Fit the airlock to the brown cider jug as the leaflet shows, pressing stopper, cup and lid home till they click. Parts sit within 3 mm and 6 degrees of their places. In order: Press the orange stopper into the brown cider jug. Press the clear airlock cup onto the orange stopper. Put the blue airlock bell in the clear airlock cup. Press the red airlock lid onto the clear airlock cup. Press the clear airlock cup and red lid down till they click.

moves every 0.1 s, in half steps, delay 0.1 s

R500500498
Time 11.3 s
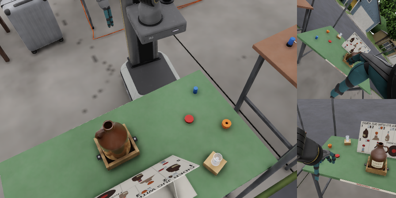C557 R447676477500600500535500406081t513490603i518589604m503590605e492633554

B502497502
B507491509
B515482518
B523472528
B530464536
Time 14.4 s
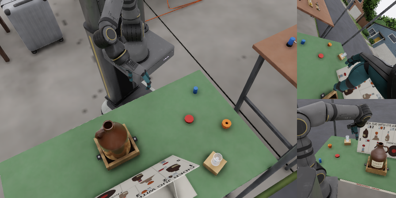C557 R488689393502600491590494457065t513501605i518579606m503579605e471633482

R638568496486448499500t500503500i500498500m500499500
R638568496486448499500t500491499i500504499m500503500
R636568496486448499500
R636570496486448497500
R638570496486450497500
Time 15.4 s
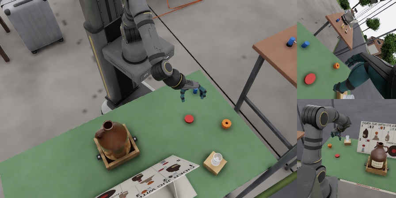C557 R539714391514597479597491522065t513501604i518578605m503578605e480638458

R624568495486450497500
R612566492486450497500
R600566492486452497500
R591572487490466498500
R581576485494480499500
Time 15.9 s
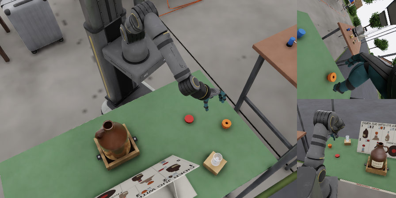C557 R563727390523595477584493555065t513501604i518578605m503578605e491649442

R561568485
R540554486
R518532492
R507516495
hold
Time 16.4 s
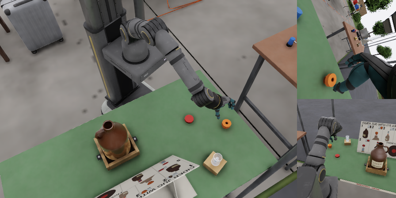C557 R574739388525594477578494562065t513501604i518578605m503578605e499661434

hold
hold
R504520493t500505500i500495500m500495500
R510542484t500513501i500492501m500496500
R515564477t500503500i500498500m500498500
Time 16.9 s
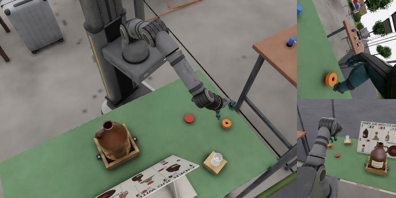C557 R575742387526594477578494562057t513505604i518574605m503575605e500663433

R520574476t500507500i500496500m500498500
R517570479t500498500i500501500
R516560483
R510540490t500497500i500501500
hold
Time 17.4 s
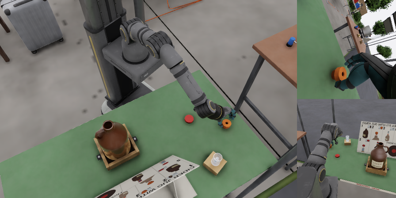C557 R578754384525594477578494562053t513507605i518573606m504573605e503673429

hold
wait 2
Rt500504500i500495500m500495500
hold
Rt500504500m500495500
Rt500504500i500495500m500495500
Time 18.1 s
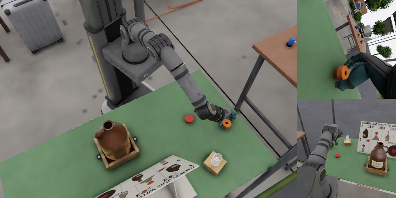C557 R579756383526594477578494562049t513508605i518569605m504570605e504675428

Rt500504500i500495500m500495500
Rt500504500i500495500m500495500
Rt500504500i500495500m500495500
Rt500504500i500495500m500495500
Rt500500499i500499500m500499500
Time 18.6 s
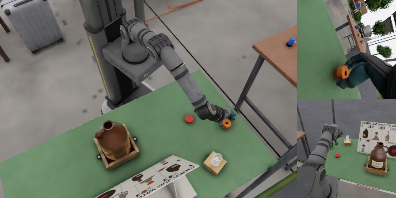C557 R579756383526594477578494562038t513513605i518563606m504563605e504675428

Rt501509499i500495499m500498499
Rt501519496i500489497m500495498
Rt502526494i500485496m500492498
R498492498
R498476498t501518496i499488497m500493498
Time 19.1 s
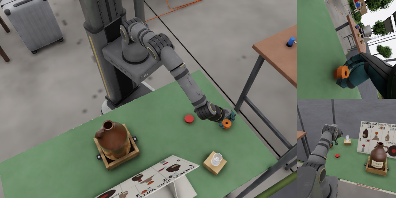C557 R579756383526594477578494562034t513515604i518561605m503561605e504675428

R492452498
R480424496500502500500
R455406492500508500500
R425398485500518500500
R400400482500526500500t501519496
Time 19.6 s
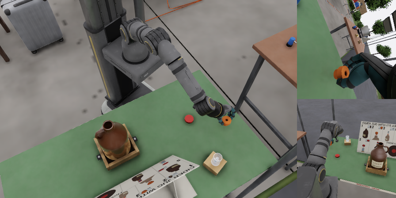C557 R575745382525594476580494560034t513514604i518561605m503561605e501669430

R382406478500530500500t502522495i500486497m501493498
R374414476500530500500t502524494i500485496m501492498
R370418475500530500500t502525494i499484496
R368418475502530500500
R368418475502530500500
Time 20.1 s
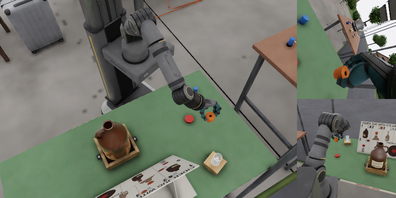C557 R553727378521593471590494544034t513515604i518561605m504561605e488651438

R368418475502530500500
R369420473502530500500
R369420473500530500500
R369418473500530500500
R369418473500530502500
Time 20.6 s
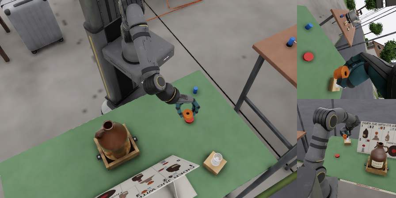C557 R525710372514593467597493523034t513515605i517561605m504561605e477641450

R369418473502530502500
R369420473502532502500
R369420473502532500500
R367424472500534500500t502522495i500486497
R367426472500534500500t501518496i500489497m500494498
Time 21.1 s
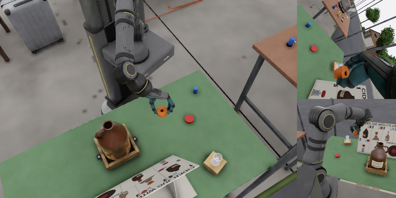C557 R501696367507594466600494504034t513515605i517561605m504561605e473638456

R365434472500534500500
R361440473500532500500
R355456472500530500500
R353472469500530500500
R359490471500528500500
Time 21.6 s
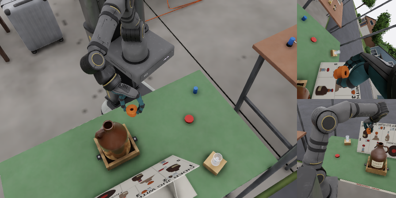C557 R474684362500594465598493482034t513515604i518561605m504561605e469638456

R371508471500526500500
R398522479500520502500
R434530485500514502500
R465528492m500493498
R486518497t502518496
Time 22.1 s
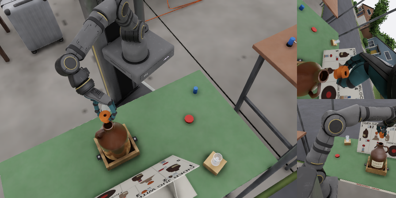C557 R453686358495594465595493468034t513515604i518561605m504561605e463641450

hold
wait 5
R502498498
hold
hold
R502500498
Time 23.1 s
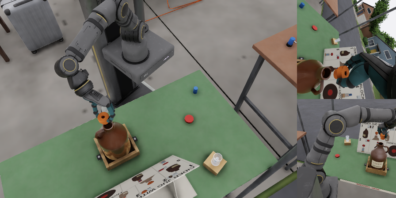C557 R452688357494594465594494468034t513515604i518561605m503561605e462642450

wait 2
R503518503
R503536505502500500500t501519495i499487497
R505550507
R503554505
R503548505502500500500
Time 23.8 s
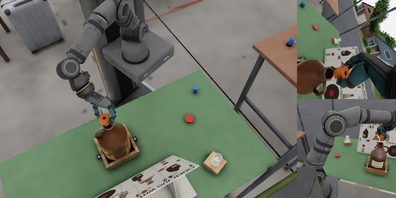C557 R452693358494594466594494468034t513515604i518561605m503561605e463642450

R502542502
R502538500
R502536500
R502532500
R500532498t500521495m501493498
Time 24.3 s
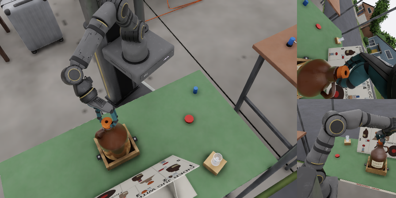C557 R452700359494594466594494468034t513515604i517561605m503561605e463642449

Rt501524494i500485496m501492498
Rt502526493i500484496m501491497
R500508498t503527493i500483496m500490497
R500504498
Rt504527493
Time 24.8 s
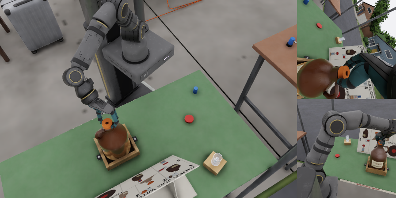C557 R452702359494594466594494467033t511515604i518560605m503561605e462642449

R500504498
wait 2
R500500498
R500496498
hold
R500496498
R500496498t503524494i498484496
Rt502519496i498488497m501492497
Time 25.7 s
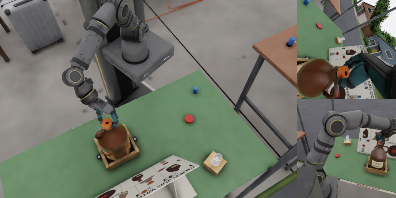C557 R452702359494594467594495468034t513515604i518561605m503561605e462642449

hold
Rt502522495i499486497
Rt503525494i500484496m500491497
Rt503528492i500482495m500490496
Rt502521495i499486497m500492497
Rt500507499i499495499m500497499
Rt500499500i499501500m500501500
R502488498t500498500i499501500m500501500
R502474498t500498500i499502500m500502500
R513448499t500498500i500502500m500503500
R530432496t499495500i500506500m500506500
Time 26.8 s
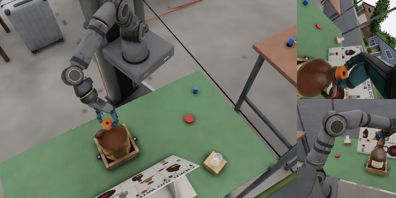C557 R453699358494594467594495467040t513512605i517564605m504564606e463642450

R570436491500502500500t499490500i500511500m500511500
R608456483500504500500i500511500m500511500
R638482479500506500500t500494500
R650500478498506500500
R652514481498506500500
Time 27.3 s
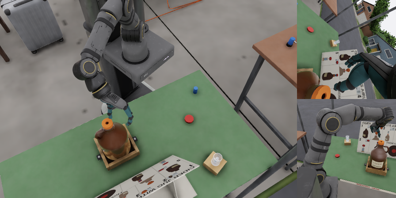C557 R469690356493594467594495466060t512502605i517575606m504576606e467640452

R652524481498506500500
R651534483498506500500
R651540483498506500500
R649546484498506502500
R649548486498506500500
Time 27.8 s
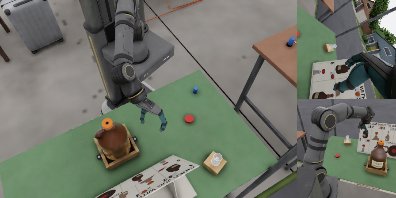C557 R498696352492594466592494462061t513502605i517576606m504576606e474639453

R647550486498506500500
R647552486498506500500
R647554486498508500500
R647554486
R647554486496506499500
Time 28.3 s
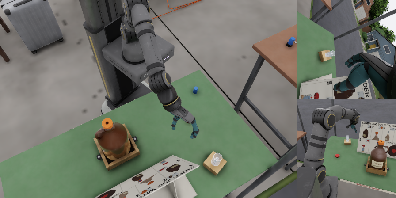C557 R526706350490594466590494458061t513502605i517576606m504576606e483643448

R645554485496506499500
R643558485496506499500
R635564481498508502500
R614574476
R588580474498504500500
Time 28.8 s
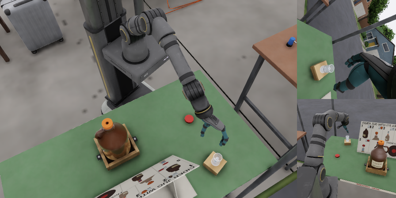C557 R556718346488593466588494453061t513502605i517576606m504576606e502657440

R551572474
R523556479
R507534485
hold
hold
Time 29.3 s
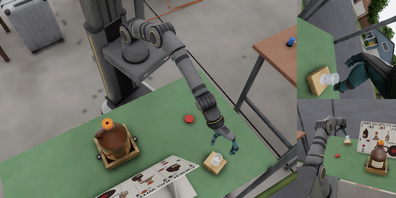C557 R562729343488593465588493453061t513502605i517576606m504576606e506666435

hold
R498500500
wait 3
R498500500
R496498501
hold
hold
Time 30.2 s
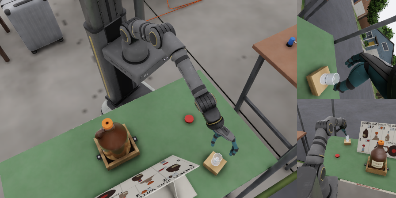C557 R562729342488593465588493453061t513502605i517576606m504576606e506666435

hold
R500500500
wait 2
R497520493t500505500i500496500m500495500
R493540486
R490562479
R489568475t500501500i501500500m500499500
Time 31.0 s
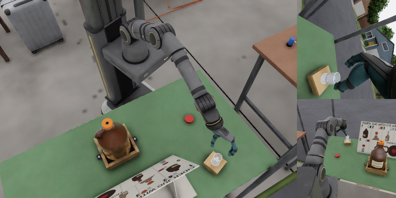C557 R561733342488593465588493453054t513506605i517572605m504572606e506669433

R491566475t500508500i500495500m500497499
R492558480t500501500i500498500m500499500
R495540487t500506500i500496500m500497500
Rt500498500i500501500m499500500
R499506496t500499500m499500500
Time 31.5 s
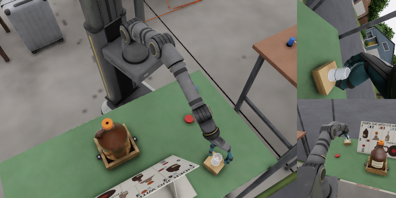C557 R560744338488593465588493453047t513510605i518569606m504570605e506676429

Rm500501500
hold
hold
Rt500502500i500498500m500497500
Rt500504500i500495500m500495500
Rm500495500
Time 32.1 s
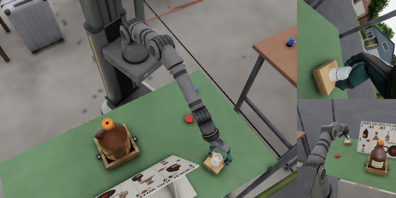C557 R560744337488593465588493453047t513510605i518569606m503569605e506676429

Rt500504500i500495500m500495500
Rt500504500i500495500m500495500
Rt500504500i500494500m500495500
Rt500504500i500494500m500495500
Rt500505500i500494500m500495500
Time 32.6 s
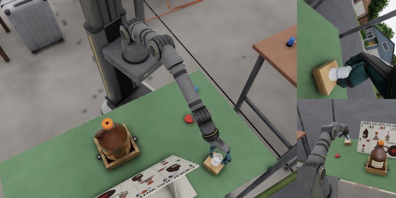C557 R560744337488593465588493453034t513515605i518561606m503561605e506676429

Rt500500499i500499500m500494500
Rt500504499i500497499m500499499
Rt501513498i500492498m500497499
Rt501521496i500488497m500496498
R500498500t502523495i499487497m500494498
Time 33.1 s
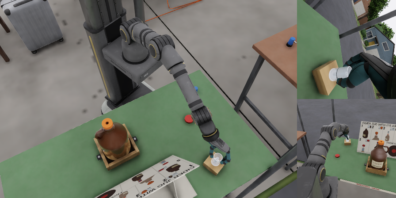C557 R560744337488593465588493453030t513516605i518559605m503559605e506676429

R500484500i499485496m500492497
R500466500e508486512
R498434500t502521494e506472518
R496406501e502462521
R481380504
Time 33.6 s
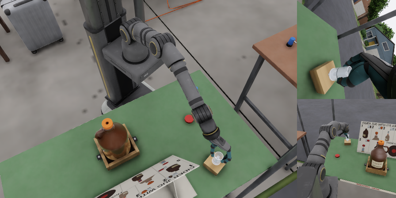C557 R560737337488593465588493453029t513517605i518558606m503558605e506673431

R461370508500502502500
R431376515
R403388519500504500500
R384404523
R374412525500504500500
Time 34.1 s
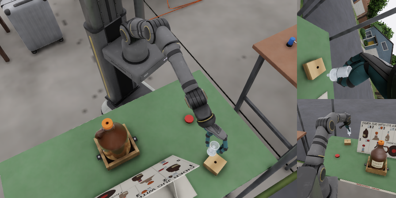C557 R549716339488593464587493452029t513517604i518558606m503558605e501661436

R371416527
R369418526502504502500
R369418526
R369418526502504500500
R369418526
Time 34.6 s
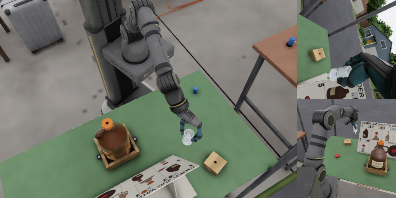C557 R522698345487593465586493450029t513517604i518558606m503558605e486644447

R369418526502504500500
R369420526
R369422526502504500500
R367424526
R365428525500504500500
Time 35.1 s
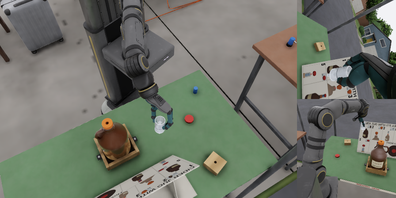C557 R497683350486593465585493448029t513517604i518558606m503558605e477638456

R361436526500504500500
R359446528
R354464529502504500500
R354480529t501521494m501493498
R365500527502504500500
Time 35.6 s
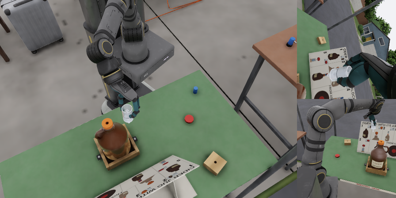C557 R472673355486593466584493446029t513517604i518558606m503558605e472637459

R382514523
R416526516
R449530509
R476524505
hold
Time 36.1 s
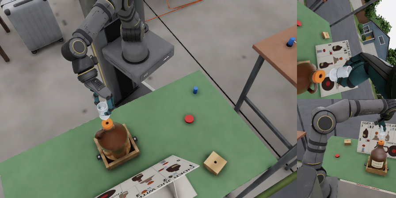C557 R453677359485593466583493445029t513517604i518558606m503558605e468637458

hold
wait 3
R502500498
R503500497
hold
hold
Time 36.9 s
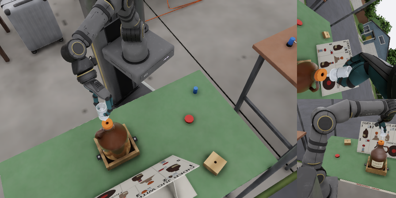C557 R453677359485593466583493445029t513517604i518558606m503558605e468637458

R502500498
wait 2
R500514498505500497500t502526492i499482494m501491497
R499526496508500493500t502527492i499481494
R499536496510500492500t502528491m501490497
R499536496t503528491
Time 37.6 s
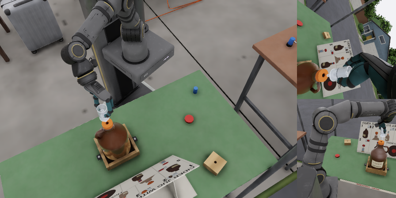C557 R453680358487594469583493445029t512517604i518558605m504558605e467638457

R500536498
R500536500
R502536500
R500536500
R500534498
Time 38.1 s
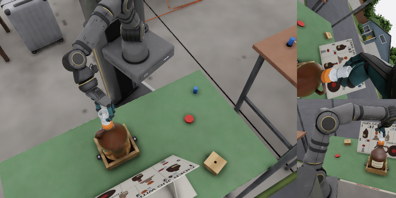C557 R453687358488595471583493444029t512517604i518558605m504558605e467639455

R500532500
R502528498
R502528500
R500528498
R500524498
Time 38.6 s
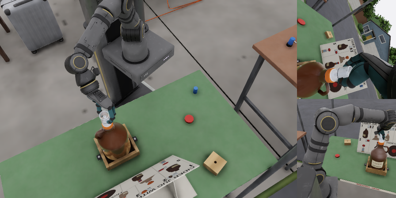C557 R453691359488595470583492444029t511517604i518558605m504558605e467639455

R501514496
R501504496
hold
R501504496
hold
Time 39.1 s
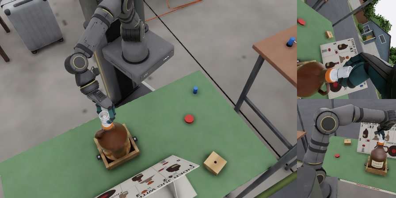C557 R453690359488595470583493444029t511517604i518558605m504558605e467639455

hold
hold
R501502496
R501500496
R501498496
R502498498
R502498498
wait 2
Rt501515497i500491498m500495499
Rt500501500i500500501m500499500
Rt500499500i500501500m500501500
Rt500499500i499502500m500502500
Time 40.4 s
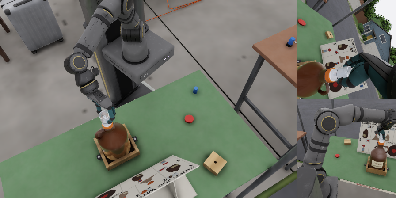C557 R453690358488595471583493444032t512514605i518559606m504559606e467639455

R500500498t500499499i500502499m500503499
Rt500498500i500503500m500503500
Rt501494500i500508500m500508500
Rt501488500i500513500m500512500
Rt501492500
hold
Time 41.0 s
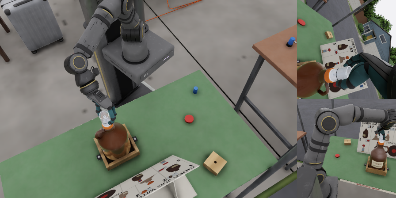C557 R453690358488595471583493444046t512509605i518567606m504567606e467639455

hold
Rt500501500
R500494500
R500484500
R502462500
R504436501
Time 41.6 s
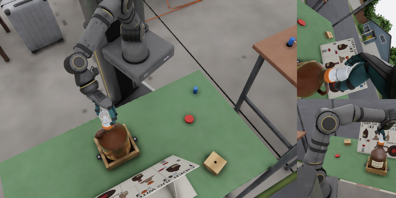C557 R453689358488595471583493444056t513505604i518573605m504573605e467639455

R518424512500494500500
R542426534500482500500
R569444558500470500500
R593468578502460502500
R605492589502456502500
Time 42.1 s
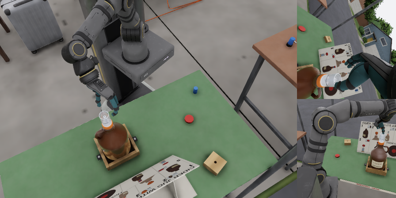C557 R457677362490595470586493450056t513505604i518573605m504573605e468637459

R610514594502454502500
R605528591502454502500
R598538585502454502500
R591546580502452502500
R587552577502450502500
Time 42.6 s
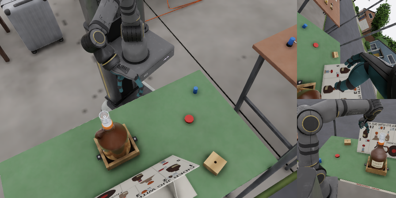C557 R477679379498595468597495477056t513505604i518573605m504573605e470634473

R585558576502448502500
R589564577502448502500
R591570580502448500500
R594574582502448500500
R594576584502450500500
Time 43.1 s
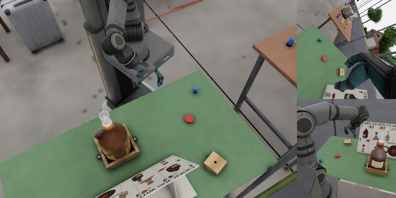C557 R495690394507595469599497511056t513505604i518573605m504573605e471633480

R594576584500450502500
R594578584500450502500
R594578584500448502500
R594576582502448502500
R594576582502448502500
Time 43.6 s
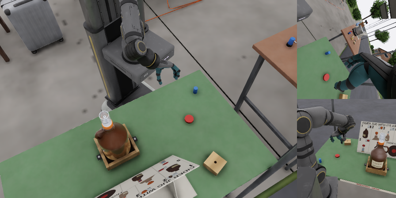C557 R513705411515595472590498543056t513505604i518573605m504573605e472633482

R594576582502448502500
R592576582500450502500
R589578579500450502500
R583578570500450502500
R573580557502458500500
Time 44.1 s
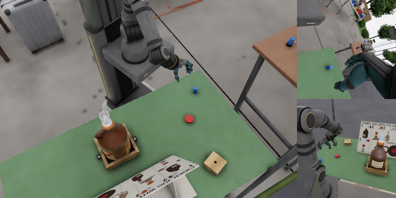C557 R532720427522595479570500571056t513505604i518573605m504573605e475633475

R563582539502470500500
R548576523
R532562511
R518542504
R508524500
